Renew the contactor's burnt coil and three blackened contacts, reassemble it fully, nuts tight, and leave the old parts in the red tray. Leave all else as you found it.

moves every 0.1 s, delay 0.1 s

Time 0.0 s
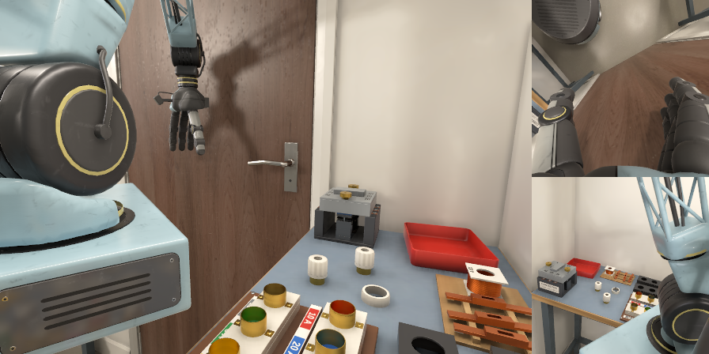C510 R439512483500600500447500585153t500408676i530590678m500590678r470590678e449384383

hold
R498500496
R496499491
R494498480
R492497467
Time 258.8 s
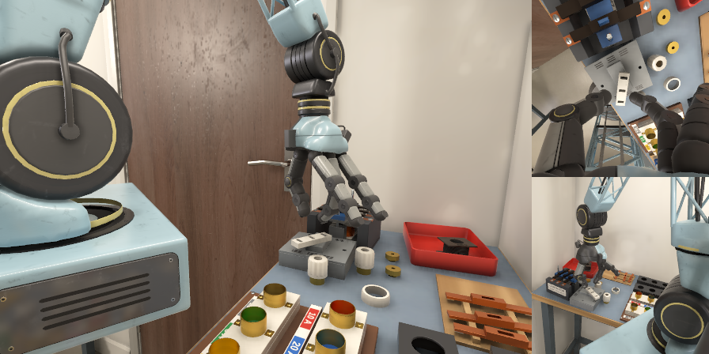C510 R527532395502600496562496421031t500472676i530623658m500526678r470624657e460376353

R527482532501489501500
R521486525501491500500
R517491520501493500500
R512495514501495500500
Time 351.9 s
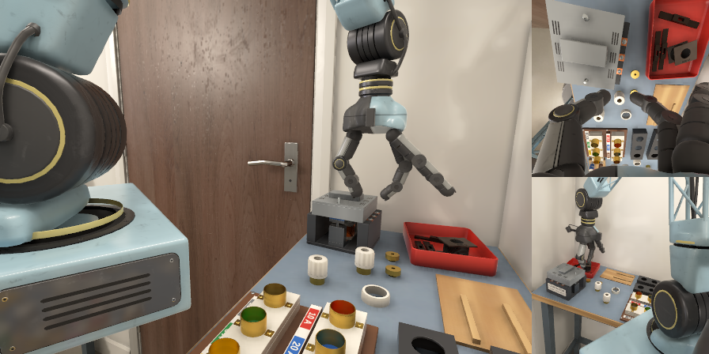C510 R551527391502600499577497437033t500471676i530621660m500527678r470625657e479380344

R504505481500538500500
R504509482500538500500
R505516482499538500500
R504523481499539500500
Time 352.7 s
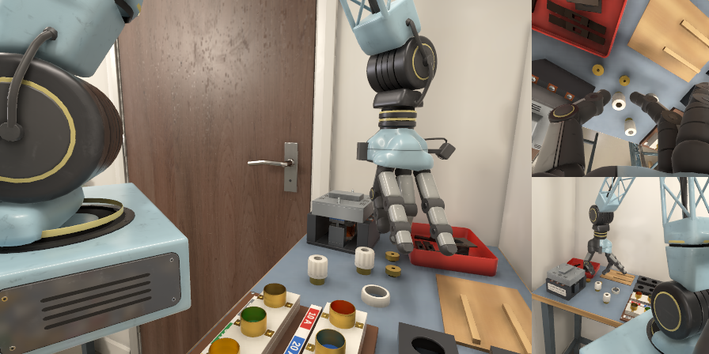C510 R555546376500600497483497401033t500471676i530622660m500527678r470625657e489385349

R501519492500516500500
R501513494500511500500
R501506497499506499500
R500502499
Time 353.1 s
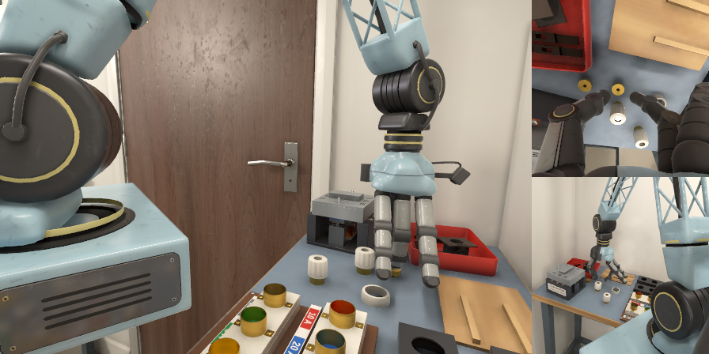C510 R555551374499600496469496405033t500471676i530622660m500527678r470625657e494387352

R500500500500500500500
hold
hold
R500500501
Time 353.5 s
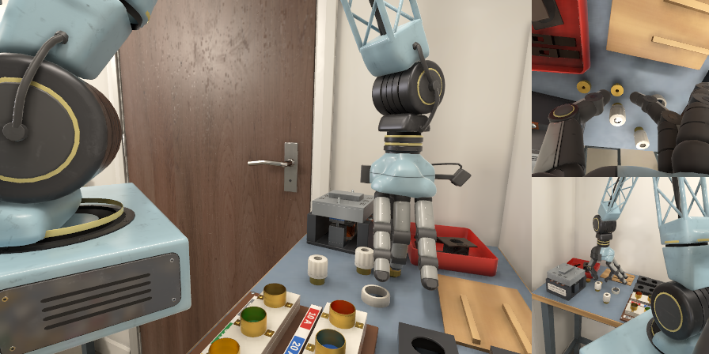C510 R555551374499600497469497405033t500471676i530622660m500527678r470625657e494387352

hold
hold
R500503501
R500507502e506503499
R501511503
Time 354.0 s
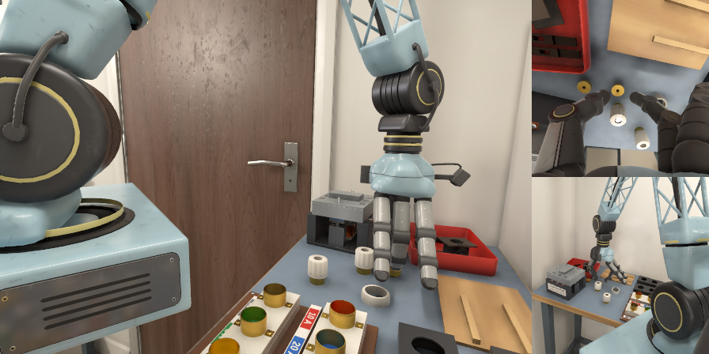C510 R555552374499600497469497405033t500471676i530622660m500527678r470625657e495388352

R501512502
R500510501
R500507500
hold
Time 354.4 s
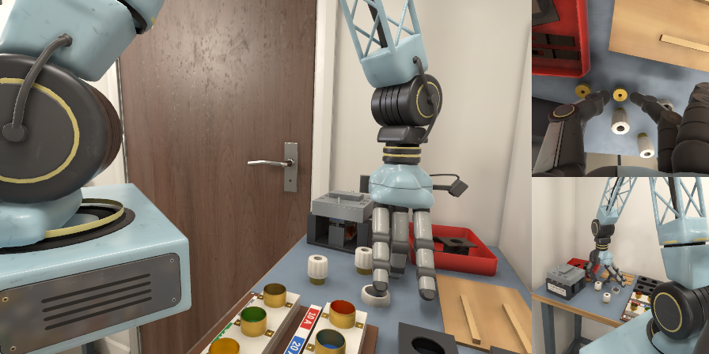C510 R556557375499600497469496405033t500471676i530622660m500527678r470625657e499390353

hold
hold
Rt500504500i500503497m500497500
Rt500505500m500496500
Rt500505500m500496500
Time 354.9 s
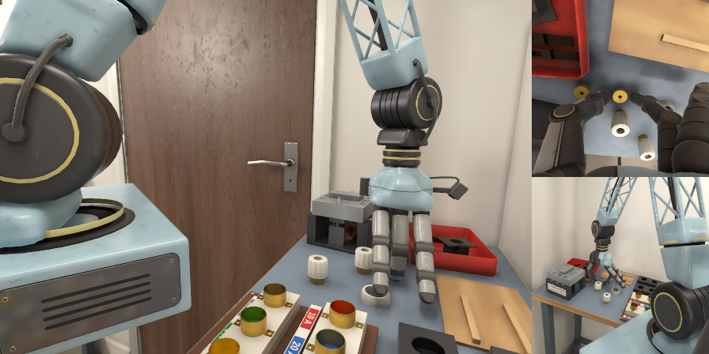C510 R556557375499600497469497405028t500473676i530621660m500525678r470625657e499390353

Rt500505500m500496500
Rt500505500m500496500
Rt500501500m500500501
Rt500503498i500503497m500495498r500498501
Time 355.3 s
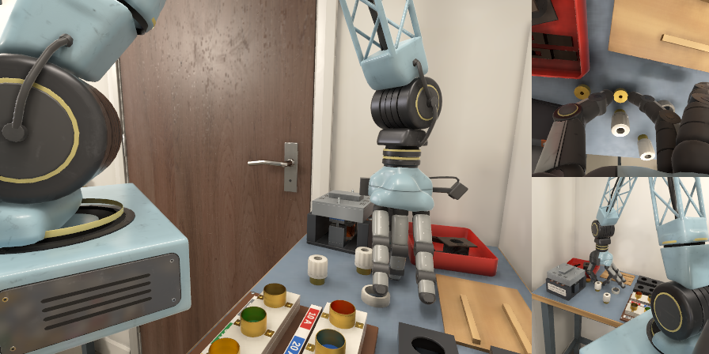C510 R556557375499600497469497405023t500477676i530621661m500523678r470625657e499390353

Rt500506497i500499500m500489495r500495505
Rt500509496i500495504m500485494r500493506
Rt500509497i500494505r500492506
Ri500495504m500487496r500492506
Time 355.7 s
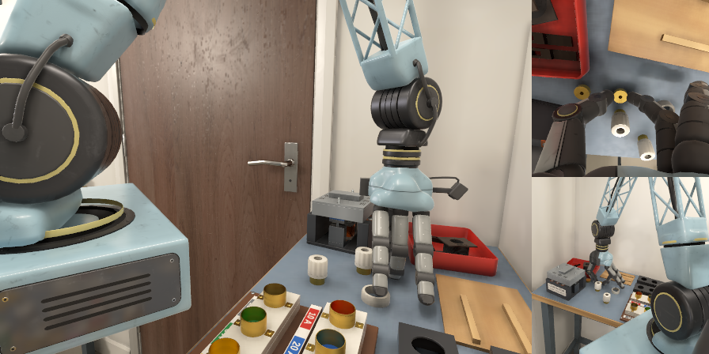C510 R556557375499600497469497405020t500477675i530613667m500521677r470618662e499390353

Ri500496503r500492506
Rr500492505
Ri500497502r500492505
Rr500492505
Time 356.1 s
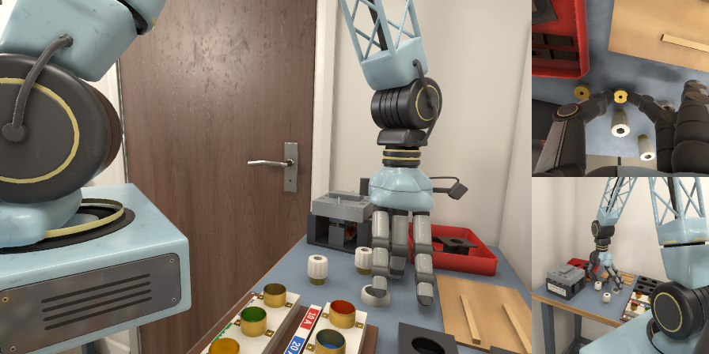C510 R556557375499600497469497405020t500478675i530609670m500521677r470607670e499390353

Rr500492505
R500499500r500492505
R500496500i500499501r500493504
R500494501
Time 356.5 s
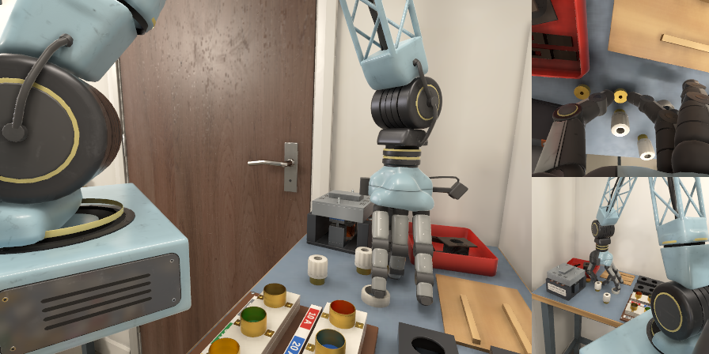C510 R556556375499600497469496405020t500478675i530608670m500521677r470600674e498390353

R499489502501499500500
R499482504501498500500
R499481505500497500500
R500485505500497500500
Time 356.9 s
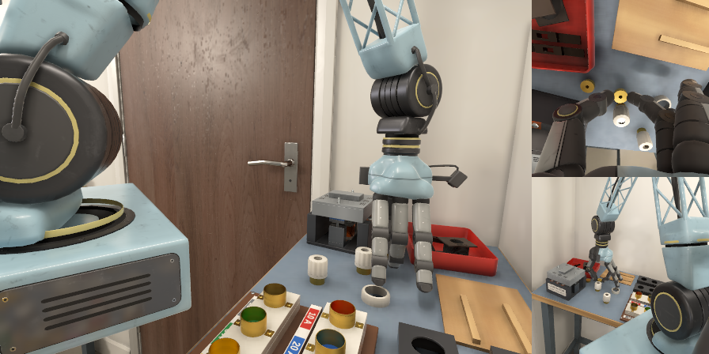C510 R555550376499600497472497404020t500478675i530606672m500521677r470598675e493387351

R500489505500497500500
R499489506500497500500
R499484510500495500500
R499478514500493500500
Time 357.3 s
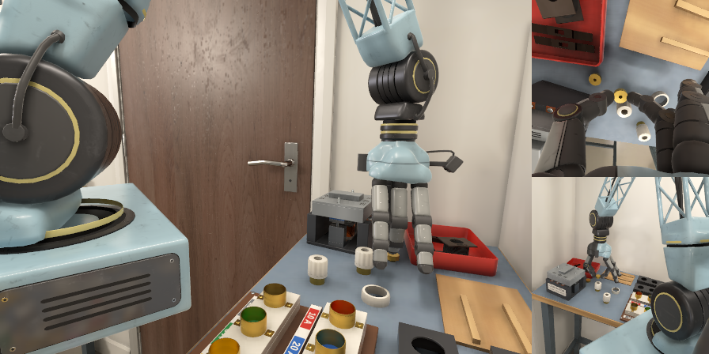C510 R555545380500600497477497403020t500478675i530606672m500521677r470598675e489385351

R498477514500493500500
R498480512500494500500
R499486509500495500500
R500491506
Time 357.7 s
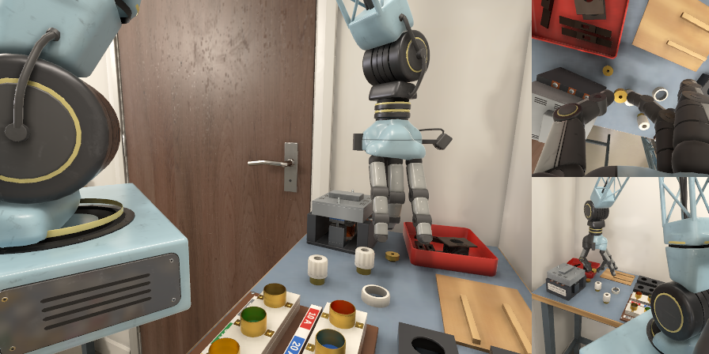C510 R555536385500600497486497401020t500478675i530606672m500521677r470598675e484382350

R500489508500496500500
R499483513500493501500
R498478522500489500500
R496477533500484500500
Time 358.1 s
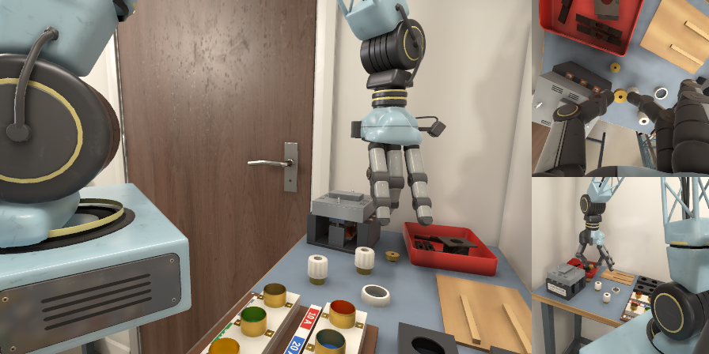C510 R554529391500600497496497400020t500478675i530606672m500521677r470598675e480381350

R496481542500479500500
R495486549500475500500e506503508
R496491549500475500500
R496494544500478500500
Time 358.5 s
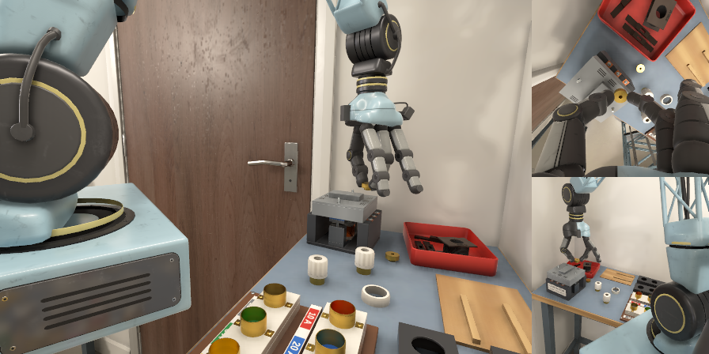C510 R552523413502600497534497406020t500478675i530606672m500521677r470598675e481382353

R496496538500481501500
R497496531501485501500
R498497522501489500500
R499497513501493500500
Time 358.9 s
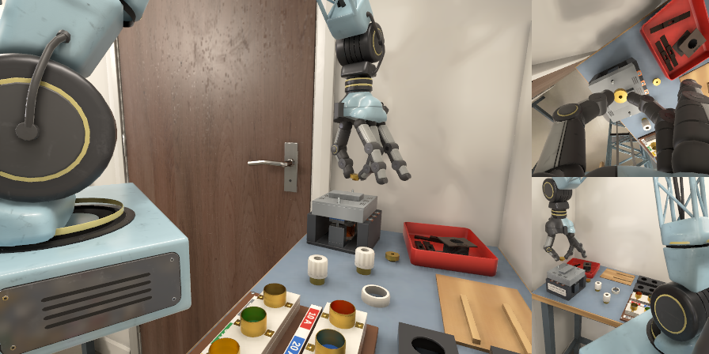C510 R551521425502600497553497415020t500478675i530606672m500521677r470598675e485384358

R499499507
R500500502500499500500
hold
hold
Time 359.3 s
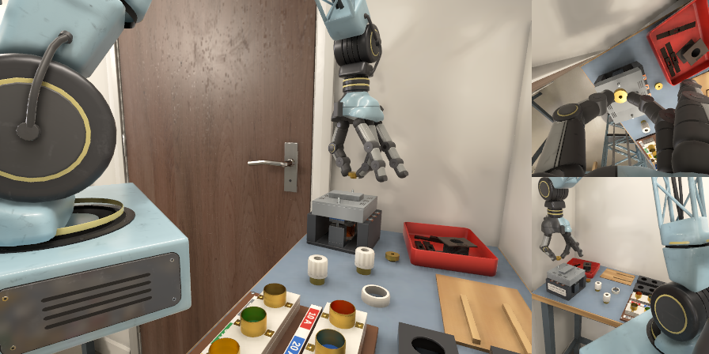C510 R551521426502600497554497416020t500478675i530606672m500521677r470598675e485384358

hold
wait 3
R500502502
R500506503
R501513502500500499500
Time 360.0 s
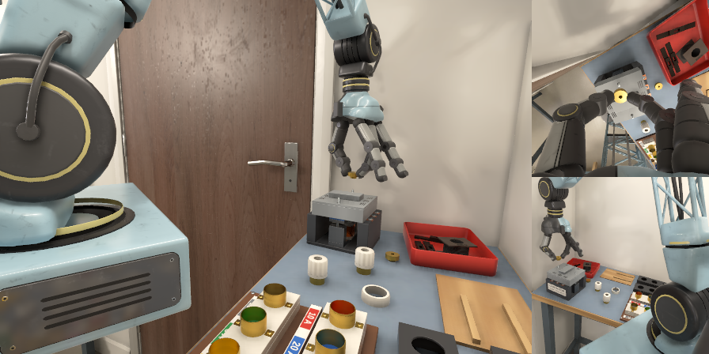C510 R551522426502600497554497416020t500478675i530606672m500521677r470598675e486385359

R501518501
R500515500
R500511500
R499508499
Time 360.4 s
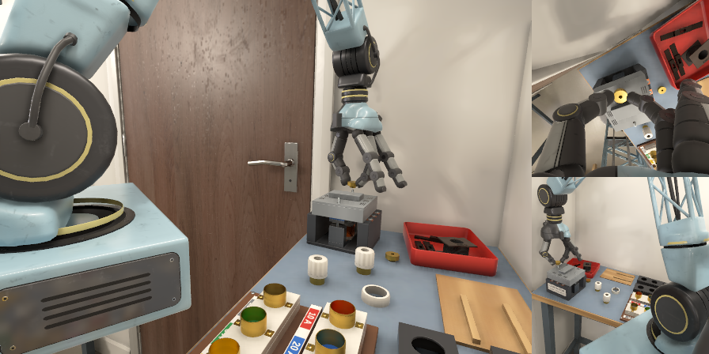C510 R551529427502600497554497416020t500478675i530606672m500521677r470598675e488387361

R500506500
R500503500
R500501500
hold
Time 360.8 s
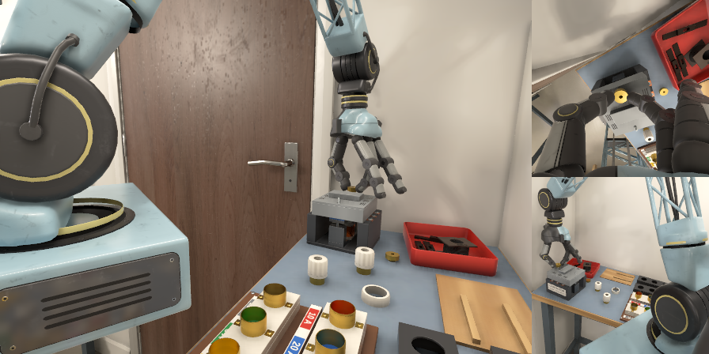C510 R551530426502600497554496416020t500478675i530606672m500521678r470598675e489387362

hold
hold
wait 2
R500500500501507500500
R500500500501516500500t500507498i500502498m500486495r500499500
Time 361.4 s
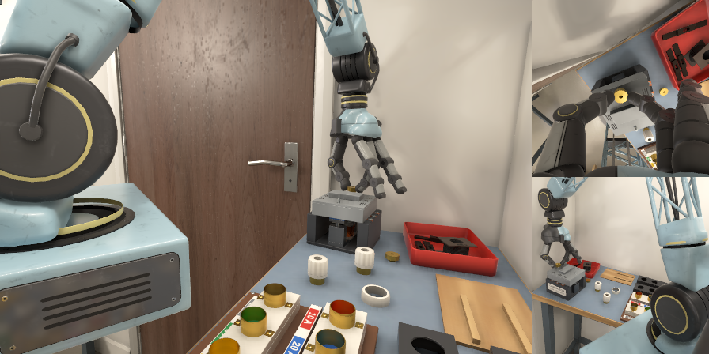C510 R551530426502600498551497414020t500478675i530606672m500521678r470598675e489387362

R500500500500522500500
R500500500500524500500
R500500500500520500500r500498501
R500500500500514500500t500506498i500505497m500489496
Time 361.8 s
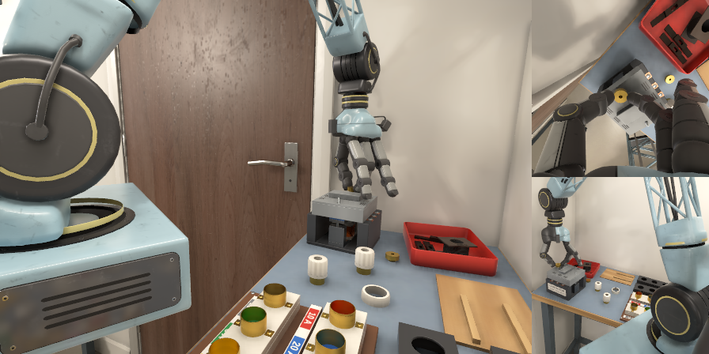C510 R551530426502600497521497402020t500478675i530602674m500521677r470596676e487387364

Rt500502499i500502499m500496499r500499500
R500500500500502500500t500499500i500501500m500501500r500501499
hold
Rt500499500m500501500
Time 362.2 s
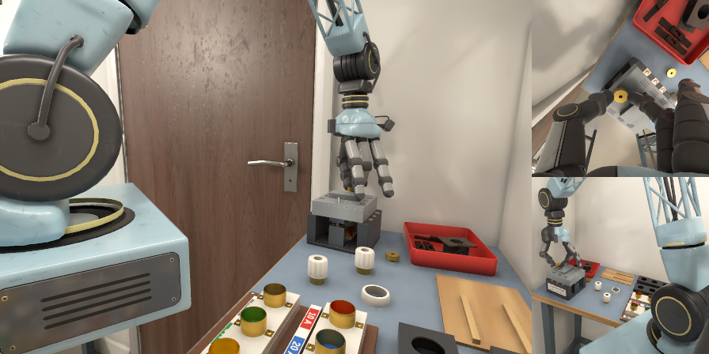C510 R551530426501600497515497401024t500476675i530602674m500523678r470596675e487387365

Rt500499500i500499501r500501500
Rt500498500i500503498m500501500r500506498
Rt500498500r500505498
Ri500504498
Ri500506496r500506496
Ri500513491r500514491
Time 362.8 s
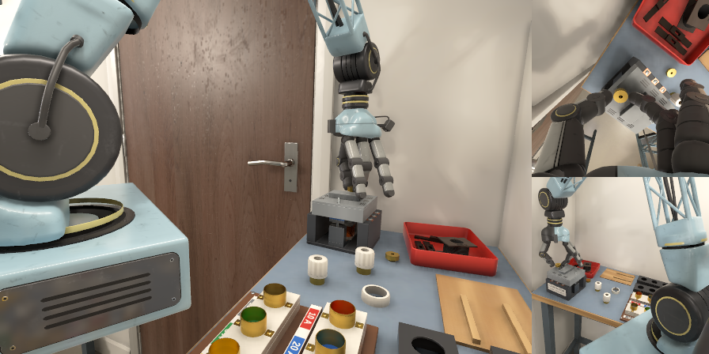C510 R551530426501600497515497401027t500474676i530607671m500524678r470602673e487387365

Rt500499500r500516489
R500498500i500511492r500515489
R500495499i500507494r500511492
R500494499r500507494
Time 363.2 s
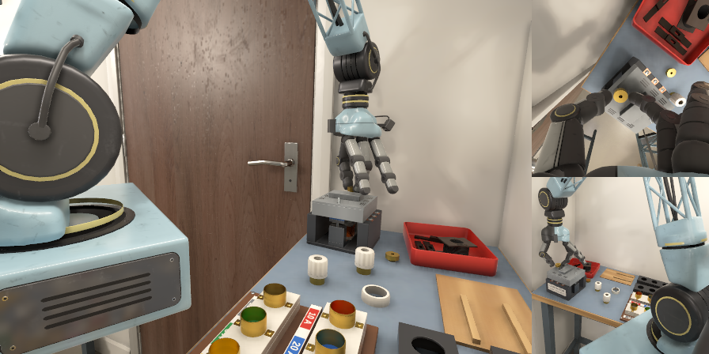C510 R551529426501600497515497401028t500473676i530619662m500524678r470622659e486387364

R500495499i500505496r500504497e501499495
Rr500502498
Ri500505496
Ri500503497
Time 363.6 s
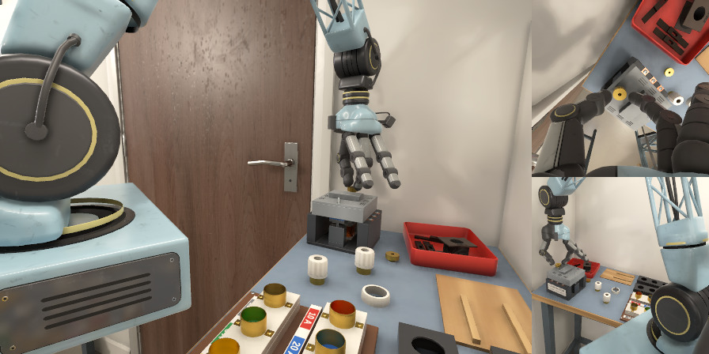C510 R551528426501600497515497401028t500473676i530624658m500524678r470622660e487386363

Rr500503497
R500500499500499500500t500501500m500499500r500504497
R500499499500492501500i500502498m500497500
R500499500499483501500t500505499i500501499m500492498r500500499
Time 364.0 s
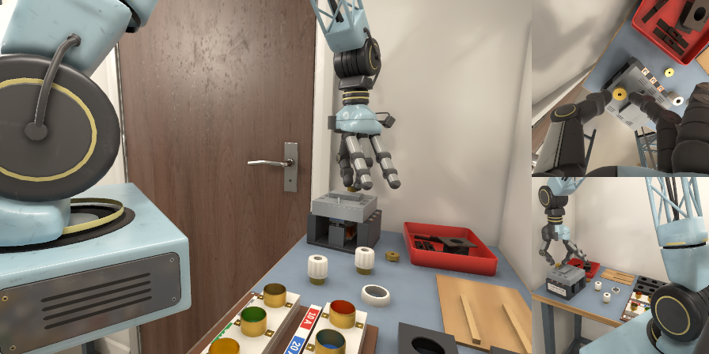C510 R551528426501600497520497402026t500474676i530621660m500523678r470624658e487386363

R500499500500472499500t500501500i500503497m500499500r500501499
R499499500501464498500t500505499i500502498m500494498r500499501
R499498499502460496500t500499500i500505496m500503501r500502499
R500498499504460496500t500500501m500501501
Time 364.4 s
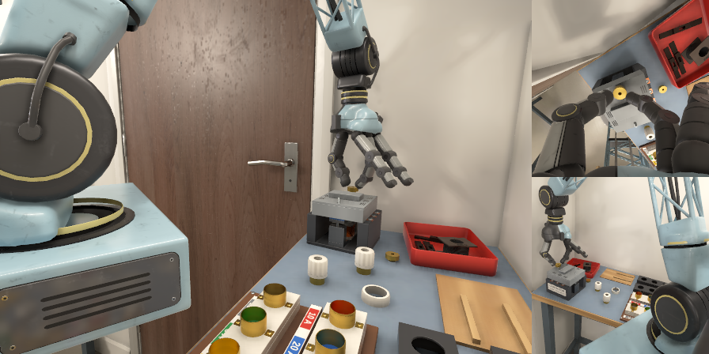C510 R551528426506600501570497428020t500477675i530622659m500519677r470625657e487385359

R500499499505460497500t500503501i500504496m500498502
R501500499504461498500e506499480
R501502500498462500500t500505500m500495500
R501502502492462502500t500505500m500494500
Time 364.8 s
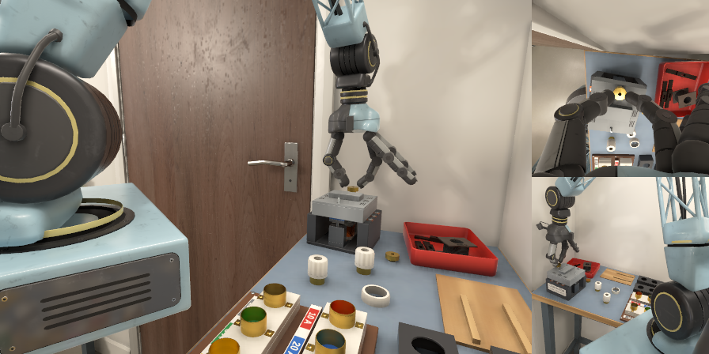C510 R551528426505600505598496479013t500480676i530624657m500516678r470623658e489385353

R500502502497468501500t500505500m500494500
R500502499505477500500t500505500m500494500e510501482
R499502498502495500500t500505500m500494500
R500503500494513501500t500506500m500492499
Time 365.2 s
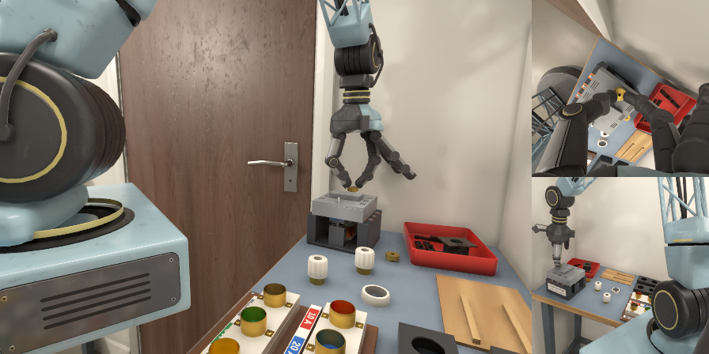C510 R551527426504600505600496501005t500484676i530624657m500513679r470623658e493386350

R499504502498527500500t500506500e495500511
R498504500507537499500t500506500e488495501
R498505498506541499500t500502499i500500501m500493497e487495505
R499505499500540501500t500506497i500495504m500486494r500498501
